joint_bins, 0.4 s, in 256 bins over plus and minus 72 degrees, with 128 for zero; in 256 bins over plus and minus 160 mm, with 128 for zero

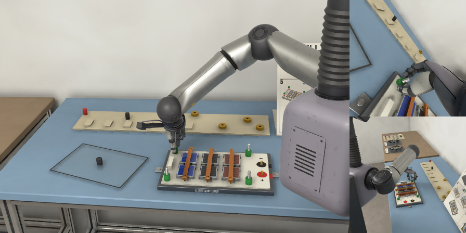R joints 108 7 49 85 79 76 -51, 551 -31 42, 1 -3 -100, 65 -76 3, 25, tips 12 21 105, 20 58 106, 5 58 106, -9 34 55. Torso joints 793. Base. Camera -297 663 694, 69 -57 -45, -65 -75 -5

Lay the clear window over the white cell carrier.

138 131 133 131 134 134 121 78 128 128 128 128 128 128 128 128 128 128 128 128 128 128 128 128
